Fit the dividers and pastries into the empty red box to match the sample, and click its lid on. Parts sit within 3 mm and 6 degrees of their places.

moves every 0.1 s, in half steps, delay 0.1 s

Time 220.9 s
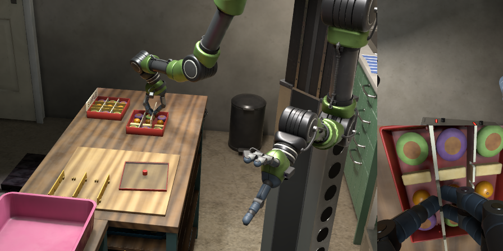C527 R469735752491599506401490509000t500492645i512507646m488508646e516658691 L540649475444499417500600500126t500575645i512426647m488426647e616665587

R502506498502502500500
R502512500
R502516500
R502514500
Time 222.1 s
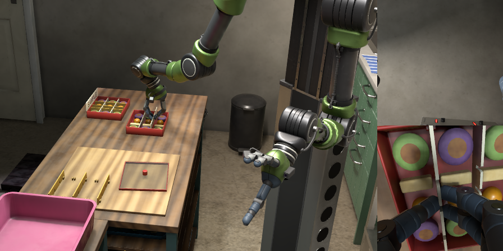C527 R470740752491599504401490510000t500492645i512507646m488508646e515658692 L540649475444499417500600500126t500575645i512426647m488426647e616665587

R502500502496500501500
hold
hold
hold
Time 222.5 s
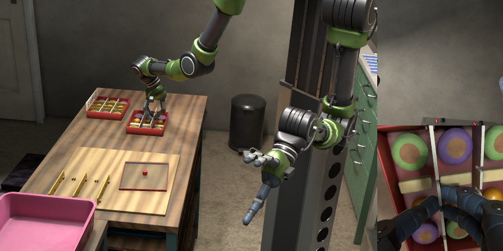C527 R469741753490600501401490511000t500492645i512507646m488508646e514657694 L540649475444499417500600500126t500575645i512426647m488426647e616665587

R504498499
R504500499
R504502499
R502506500
R502508500
R502508498
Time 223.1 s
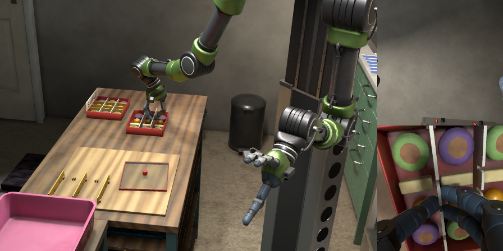C527 R470741753490600502401490511000t500492645i512507646m488508646e514657694 L540649475444499417500600500126t500575645i512426647m488426647e616665587

hold
hold
hold
R502494500
R502490500
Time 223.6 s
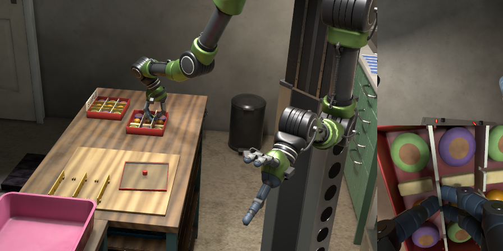C527 R470742752490600501401490511000t500492645i512507646m488508646e514656694 L540649475444499417500600500126t500575645i512426647m488426647e616665587

R502488498502502500500
R502488498504502501500
hold
hold
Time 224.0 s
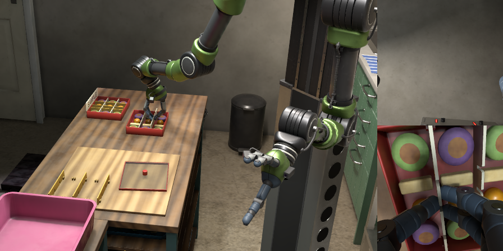C527 R470741752490599502401490511000t500492645i512507646m488508646e514657693 L540649475444499417500600500126t500575645i512426647m488426647e616665587

hold
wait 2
R500500498
R500502498
R500506498
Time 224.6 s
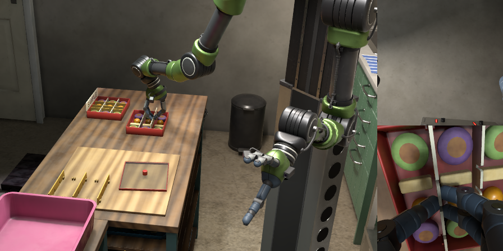C527 R470741752490599503401490511000t500492645i512507646m488508646e515657693 L540649475444499417500600500126t500575645i512426647m488426647e616665587

R502508500
R502508500
R502506500
Rm500491496
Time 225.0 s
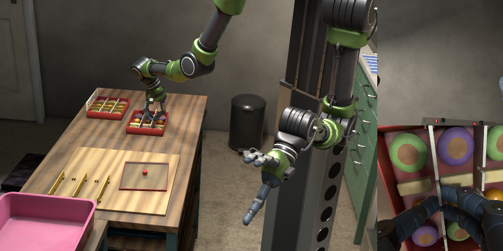C527 R469742752490599503401490511000t500492645i512507646m488508646e514657694 L540649475444499417500600500126t500575645i512426647m488426647e616665587

hold
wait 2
R502500500
R502504500
R502506498
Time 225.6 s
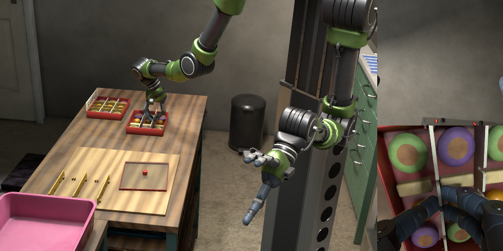C527 R469743752490599503401490511000t500492645i512507646m488508646e514657694 L540649475444499417500600500126t500575645i512426647m488426647e616665587

R502508498
R504506499
R504504499
R502502500
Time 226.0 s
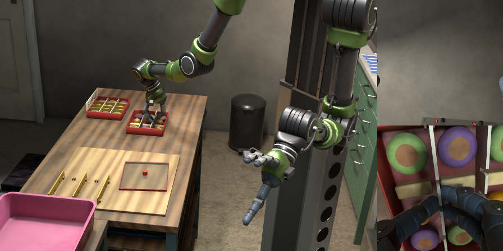C527 R469744752490599503401490511000t500492645i512507646m488508646e513656694 L540649475444499417500600500126t500575645i512426647m488426647e616665587

hold
hold
R502498498
hold
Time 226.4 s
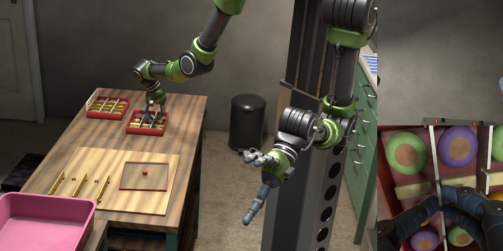C527 R469745753490599503401490511000t500492645i512507646m488508646e513656694 L540649475444499417500600500126t500575645i512426647m488426647e616665587

hold
Rt500504498i500496498m500496498
Rt500499500i500499500m500499500
Rt500499500i500502500m500502500
Rt500498500i500503500m500503500
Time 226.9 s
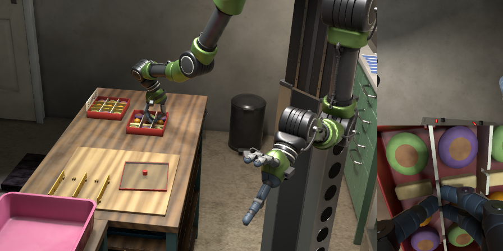C527 R469745752490599503401490511000t500491645i512508646m488508646e513656694 L540649475444499417500600500126t500575645i512426647m488426647e616665587

Rt500497500i500504500m500504500
Rt500496500i500504500m500504500
hold
Rt500498500i500502500
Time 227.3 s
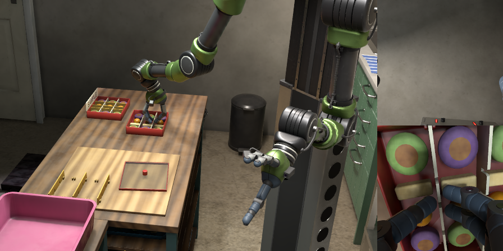C527 R469745752490599503401490511008t500487645i512512646m488512646e513656694 L540649475444499417500600500126t500575645i512426647m488426647e616665587

Rt500498500m500501500
Ri500501500
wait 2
R502474500500498500500t500499500i500502500m500502500
R500448498500492500500
R494414488502478502500i500501500m500501500
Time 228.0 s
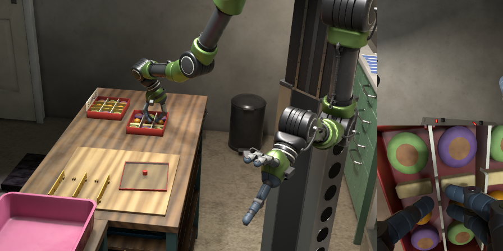C527 R469743753490599503401490511013t500485645i512514646m488514646e514656694 L540649475444499417500600500126t500575645i512426647m488426647e616665587

R488394471503460503500
R477394437503438503500
R467410404503424503500
R463440375502414500500
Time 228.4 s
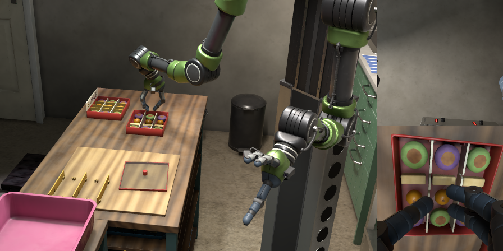C527 R466726746488599502402488485014t500484645i512515646m488515646e519660686 L540649475444499417500600500126t500575645i512426647m488426647e616665587

R465466359500408498500
R469484351499404496500
R472494352499404496500
R475498359499404496500
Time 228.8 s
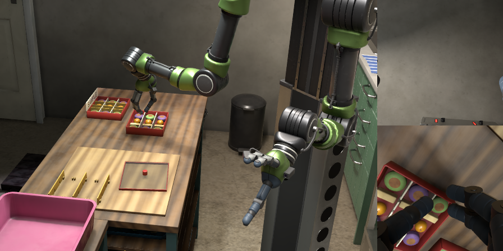C527 R460720726489599497419489442014t500484645i512515646m488515646e526665673 L540649475444500417500600500126t500575645i512426647m488426647e616665587

R476500365498404498500
R475500369498404498500
R474500373498404498500
R473500375498404498500
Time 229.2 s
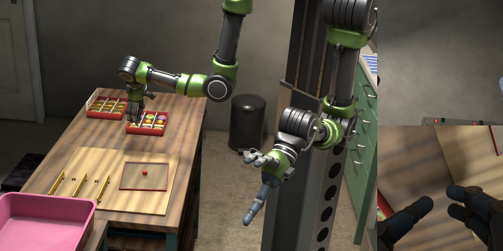C527 R455720702495600492463491408014t500484645i512515646m488515646e535666666 L540649475444500417500600500126t500575645i512426647m488426647e616665587

R471498376498404500500
R471500374498404500500
R470498374498404500500
R470500372498404500500
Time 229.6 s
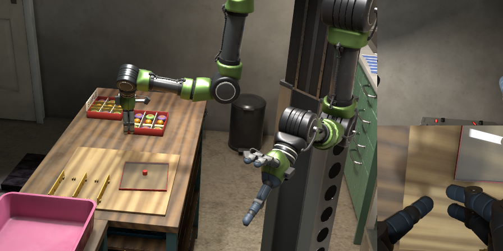C527 R450720678502600492525491404014t500484645i512515646m488515646e539666664 L540649475444500417500600500126t500575645i512426647m488426647e616665587

R469500368498404500500
R466500361498404502500
R465500357498406502500
R464498354498410502500
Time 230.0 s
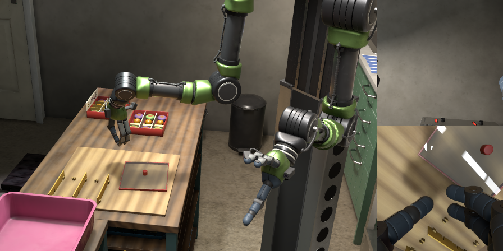C527 R444720655508600495573491433014t500484645i512515646m488515646e538666663 L540649475444500417500600500126t500575645i512426647m488426647e616665587

R463500356498418500500
R467502367498432500500
R472506383496446499500
R478512409496460501500
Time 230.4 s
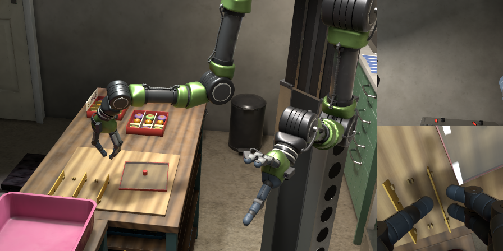C527 R438721634509600499595491469014t500484645i512515646m488515646e531666659 L540649475444500417500600500126t500575645i512426647m488426647e616665587

R485516433496472501500
R492512461498484502500
R498506483
hold
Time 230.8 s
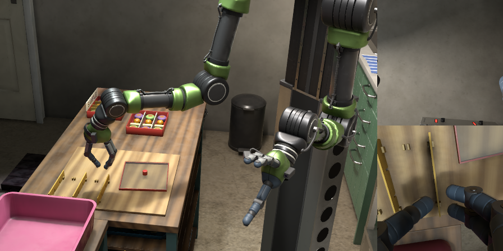C527 R435723620510600500599490489014t500484645i512515646m488515646e525664655 L540649475444500417500600500126t500575645i512426647m488426647e616665587

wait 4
R502500502
hold
hold
R500504502 L502504500
R500516502e498516500 L502516500e498518498
